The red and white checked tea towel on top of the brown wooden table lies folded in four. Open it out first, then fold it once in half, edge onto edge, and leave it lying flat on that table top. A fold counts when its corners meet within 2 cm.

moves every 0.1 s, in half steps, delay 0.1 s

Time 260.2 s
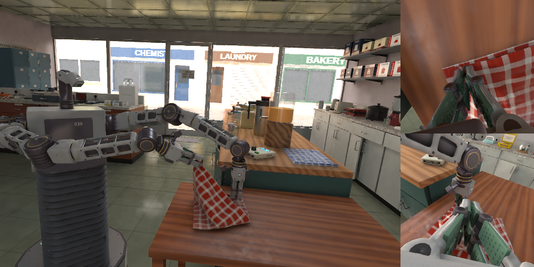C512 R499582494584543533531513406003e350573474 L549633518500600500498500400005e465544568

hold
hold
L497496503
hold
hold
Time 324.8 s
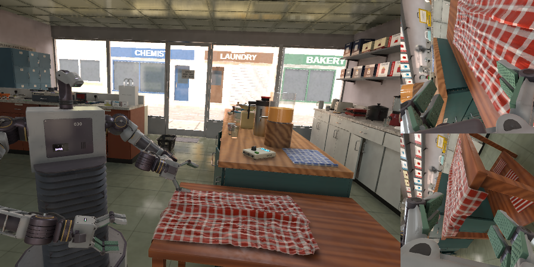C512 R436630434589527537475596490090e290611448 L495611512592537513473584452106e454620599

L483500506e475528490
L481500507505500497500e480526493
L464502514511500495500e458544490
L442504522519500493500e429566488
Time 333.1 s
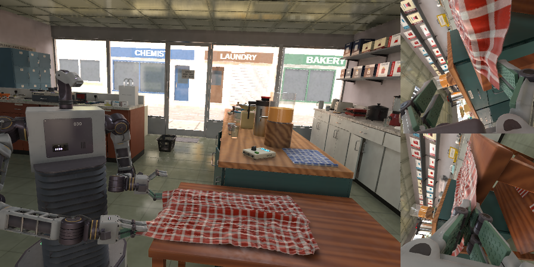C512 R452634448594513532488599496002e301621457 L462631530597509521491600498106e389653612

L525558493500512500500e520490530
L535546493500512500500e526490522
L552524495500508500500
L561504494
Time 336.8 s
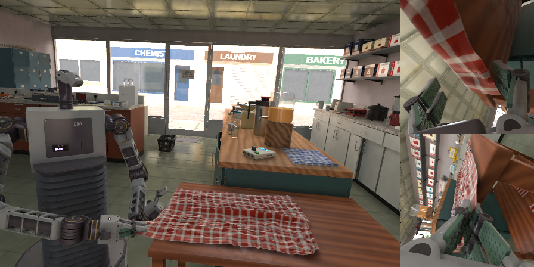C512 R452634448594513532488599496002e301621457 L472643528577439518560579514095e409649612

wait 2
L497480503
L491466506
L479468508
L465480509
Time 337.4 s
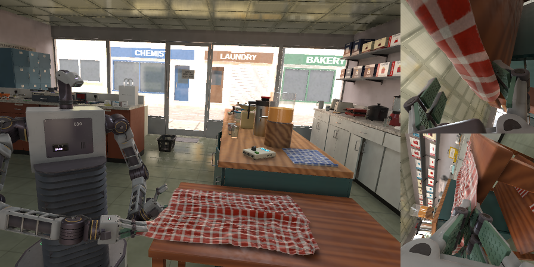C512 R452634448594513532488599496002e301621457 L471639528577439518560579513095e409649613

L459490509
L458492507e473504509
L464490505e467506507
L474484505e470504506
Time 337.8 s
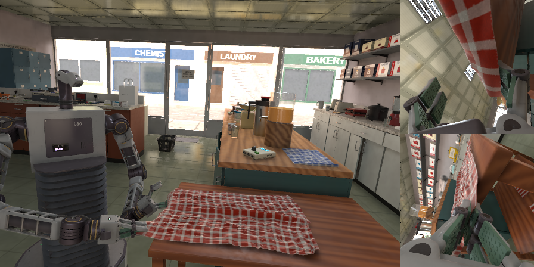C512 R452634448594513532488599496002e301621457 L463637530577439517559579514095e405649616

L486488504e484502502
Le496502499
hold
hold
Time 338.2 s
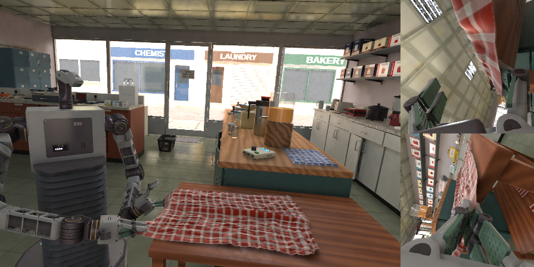C512 R452634448594513532488599496002e301621458 L460636530577439517560579514094e401650617

hold
L502502501499502498460
L509510502502502499460
L509512502500500500460
L507508502500500500460
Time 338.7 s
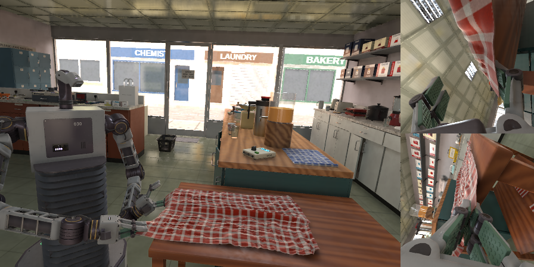C512 R452634448594513532488599496002e301621457 L461637530577438517560579513077e402650617

L504506501500500500460
L504506501500500500462
L504504501
L502502501
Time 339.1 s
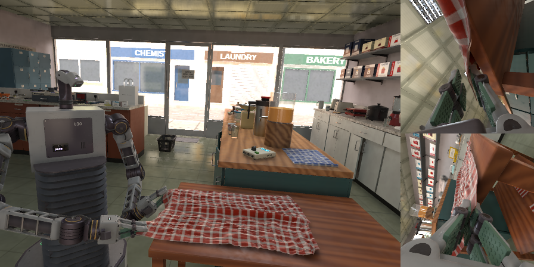C512 R452634448594513532488599496002e301621457 L463640531577438517560579513009e402650617

L501500502
hold
hold
hold
R494496500 L497492503497500513500
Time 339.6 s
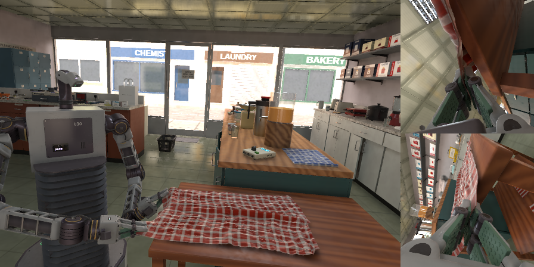C512 R452634448594513532488599496002e301621457 L464640531577438517560579513002e402650617

R491494496 L496488507493500529500
R486494495 L494486508491500536500
R486494495 L494486508493498535500
R489496497 L496486507493498535500
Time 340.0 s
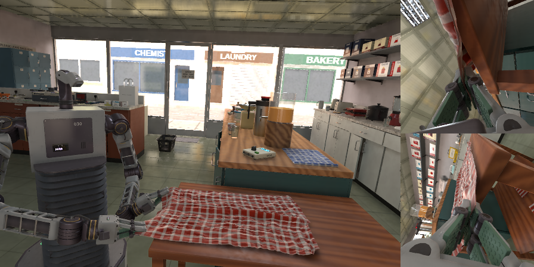C512 R451634448594513532488599496002e300621457 L463639532586453519546588510002e398650619

R491496496 L494488508493500535500
R488496495 L494488508492500533500
R486496495 L494488508492500533500
R488496495 L494486508491500536500
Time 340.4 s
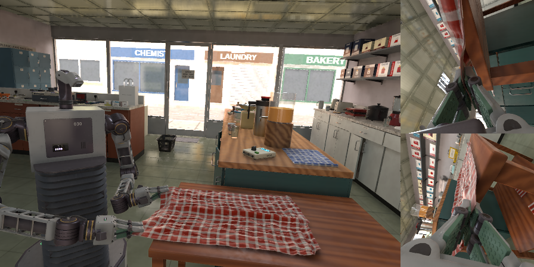C512 R449634447594513532488599496002e298621456 L462637533595478521522597505002e390651620

R489494497 L494486508491500536500
R489494497 L494486508493498535500
R489496497 L494488508494498531500
L495492505495500520500
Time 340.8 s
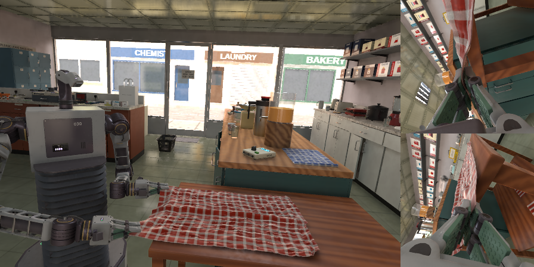C512 R446633446594513532488599496002e296621456 L461635535597504522496600499002e383651618

hold
hold
hold
R498496501
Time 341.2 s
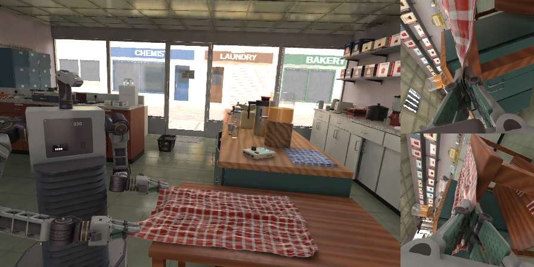C512 R446634445594513532488599496002e295621456 L461634535597513522487599497002e380652616

R500490500 L501490502501500502500
R508456498503500505500 L514458507502500508500
R515422496505502511500 L530422513504502515500e519508464
R527406499506504517500 L545408513508504523500
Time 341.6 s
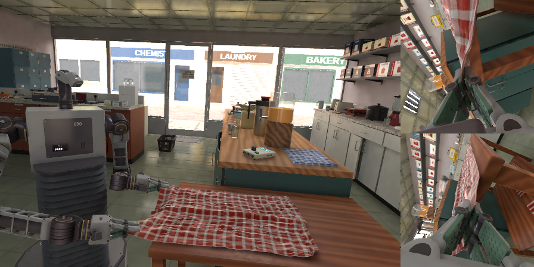C512 R447630445594513532487599497002e296619454 L462631536596515522485599498002e380652615

R533412506510504522500 L552412509510504524500
R536414509512504522500 L555416504510504524500
R532418510510504522500 L553418505509506525500e529504381
R525416516508504516500 L550416508508508521500e526496379
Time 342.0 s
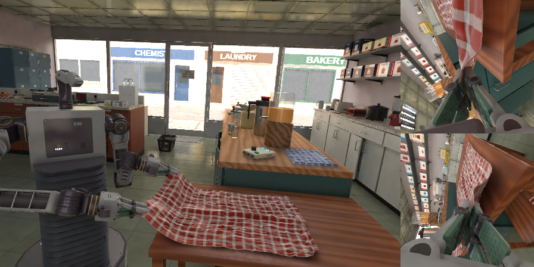C512 R453612445592525531473596504002e301600444 L473612537593531521468595505002e388654599

R516406521507506511500 L548410510505512513500
R510404524506506507500 L548406510502514508500
R508404523505504505500 L549406512502514506500
R507404525505504503500 L549404512502514506500
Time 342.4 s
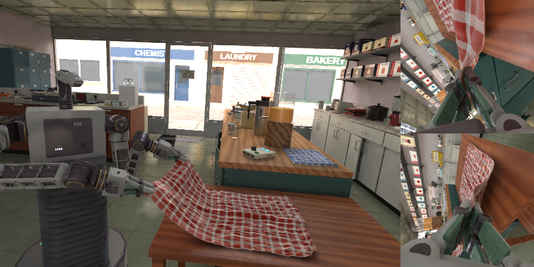C512 R458594449590532529464593510002e305581440 L484594539590541515457590511002e397652577

R507404525505506503500e516444500 L549404512502514506500
R507402525505506503500e515444502 L549404512502516506500
R507404525505504503500 L549404512502516506500
R503402528504504501500 L549404512501516502500
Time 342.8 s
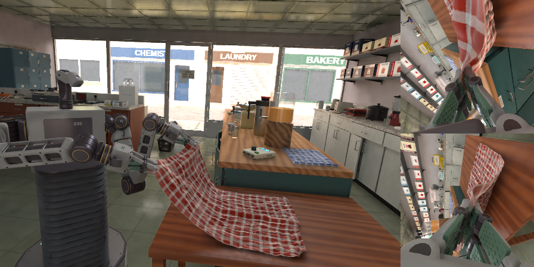C512 R460574454591533526462591515002e308568440 L495575541589545506454587517002e416641560

R502402532504506499500 L548402510498518499500
R499404537503506497500 L546404511497518495500
R498402540505506495500 L546402511497518495500
R498402540504506493500 L546402511495520495500
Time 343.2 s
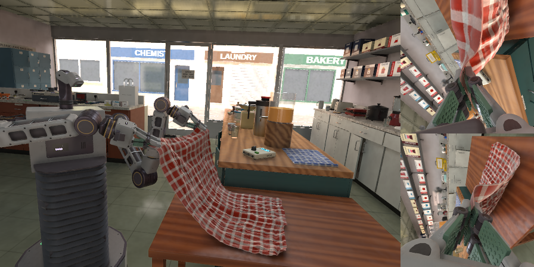C512 R461554461592532524463591519002e309554441 L507555543589546494456587522002e433625550

R500402539502506493500 L546402511494520493500
R500404539503506495500 L546404509496518493500
R498402540503506495500 L548404508496518493500e542416487
R498402538502506493500 L548402508494520493500e539412490
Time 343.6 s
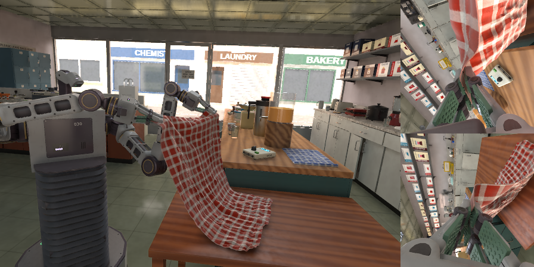C512 R462534469594528520468592523002e310541445 L517535545588543480462589525002e446606546

R498402540502506493500 L546402509494520493500e536412497
R501406545502506493500 L548404508496518493500e535414505
R505406550499506490500 L553406505496516491500e529416509
R507408558495504487500 L556408502496516491500e523418510
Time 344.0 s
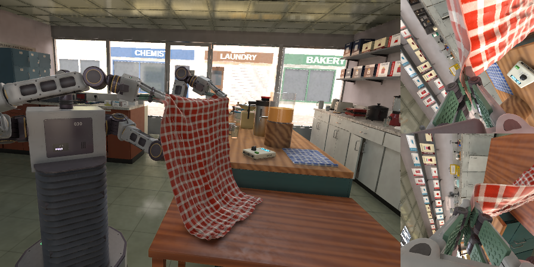C512 R463514478596524516472593526002e312528451 L528515547586539466469591527002e455586546

R508410562493504487500 L556410500496516491500
R508410564493504487500 L558410499497514490500
R511410565494504485500 L558410499497514490500
R510412563494504485500 L558412499496514491500
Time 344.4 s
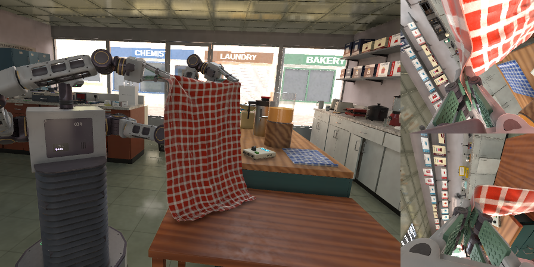C512 R465496490598517513481596522002e315517460 L541496548583534455477593528002e460567550

R508416562492506486500 L556414500496514491500
R515428564488506487500 L559428497496514491500
R524446574484504488500e535466569 L566444493496512491500
R532464574482504488500 L568464490496510491500
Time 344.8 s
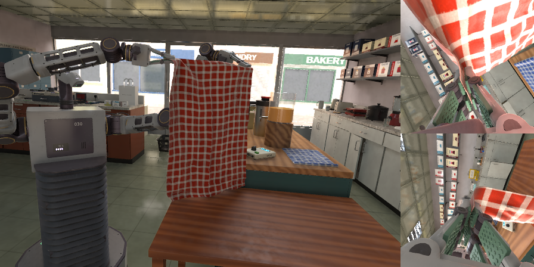C512 R469479504599508508491598516002e320508473 L554479548578529445484595528002e462547558

R530476567482504488500 L562478492496508491500
R524486554485502490500 L551484491496508491500
R517488541488502493500 L537488492496506493500
R507492527492502494500 L523492492
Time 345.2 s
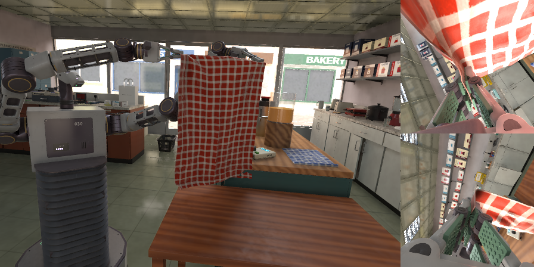C512 R476474519600501505498600504002e326503486 L568474547575523438491596526002e462536567

R499494513495500497500
hold
hold
hold
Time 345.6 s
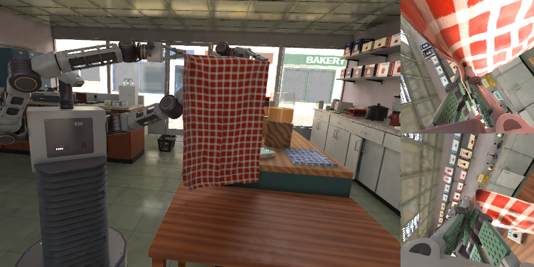C512 R478473522600500505500600500002e328503490 L572473546575521437493597525002e462534569

hold
hold
hold
hold
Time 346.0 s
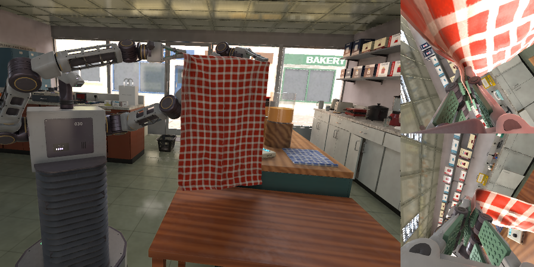C512 R478473522600500505500600500002e328503490 L572473546575521437493597525002e462534569

hold
hold
hold
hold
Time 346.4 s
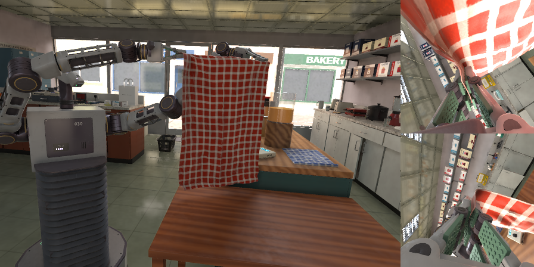C512 R478473522600500505500600500002e328503490 L572473546575521437493597525002e462534569

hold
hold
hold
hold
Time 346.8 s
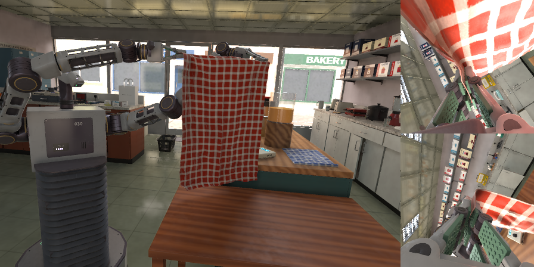C512 R478473522600500505500600500002e328503490 L572473546575521437493597525002e462534569

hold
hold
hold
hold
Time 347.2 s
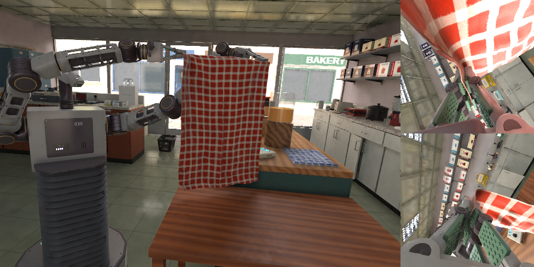C512 R478473522600500505500600500002e328503490 L572473545575521437493597525002e462534569

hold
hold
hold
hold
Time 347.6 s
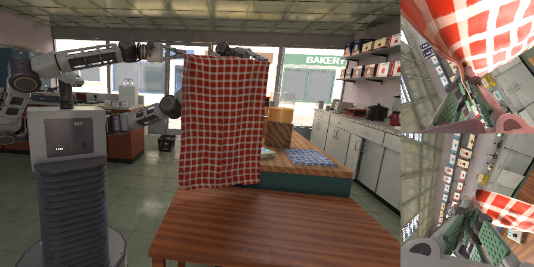C512 R478473522600500505500600500002e328503490 L572473545575521437493597525002e462534569

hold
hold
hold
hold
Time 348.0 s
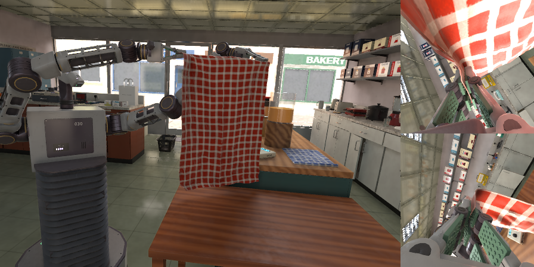C512 R478473522600500505500600500002e328503490 L572473545575521437493597525002e462534569

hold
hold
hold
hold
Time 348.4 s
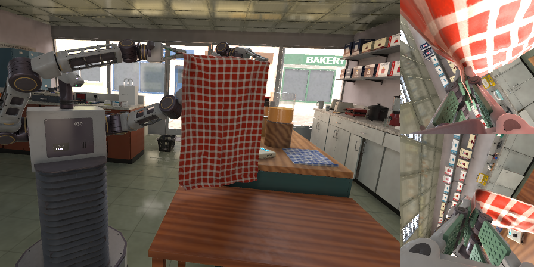C512 R478473522600500505500600500002e328503490 L572473546575521437493597525002e462534569

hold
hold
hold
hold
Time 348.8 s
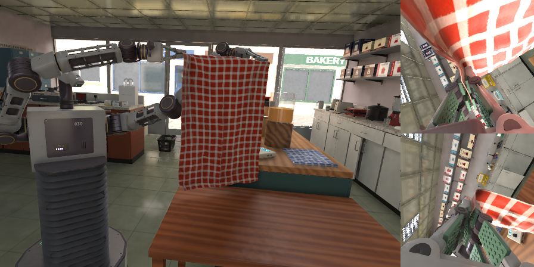C512 R478473522600500505500600500002e328503490 L572473546575521437493597525002e462534569

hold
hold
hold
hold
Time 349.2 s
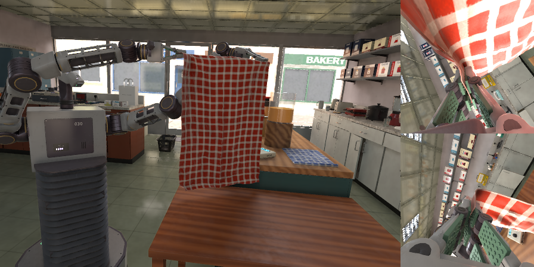C512 R478473522600500505500600500002e328503490 L572473546575521437493597525002e462534569

R494500500502500499500 L498496499
R497506488515502502500 L498502486499500498500
R500514475527506507500 L499512473
R502518467534508510500 L501518465
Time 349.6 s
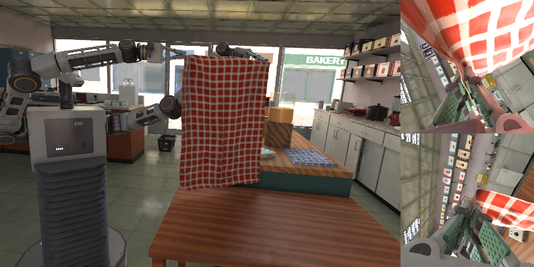C512 R479474521600501503499600507002e329503489 L572474544575521437494597525002e462535568

R503524464534508510500 L500520461
R505532464532508510500 L501528458
R506538459527510509500 L505540455
R507544455523512510500 L509546454502500499500
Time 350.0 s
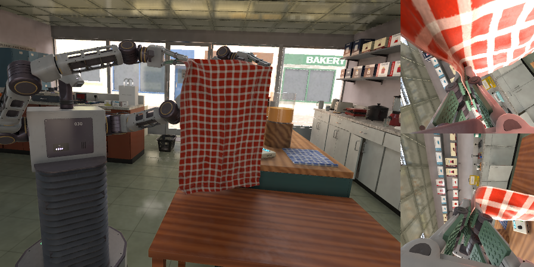C512 R480480513600509498492595531002e330506487 L573480535575521437494597525002e462541563

R509548454521512511500 L509548454
R507546455519512509500 L506548453502500499500
R507546457515512509500e514514498 L506546453502500499500
R507544455508510506500 L506544453
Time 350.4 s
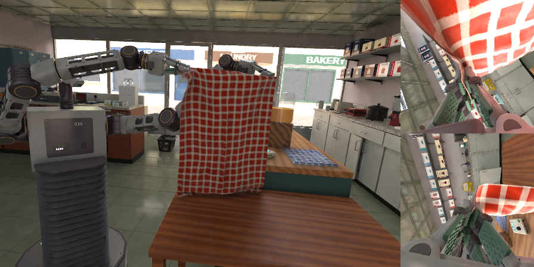C512 R483491502598517491489588546002e332509484 L576492525575522437494596526002e463550558

R507544455504510507500 L506544453
R508546452504510507500 L508546452
R509546454503508505500 L508544452500498500500e492526479
R509546456503508505500 L508544452
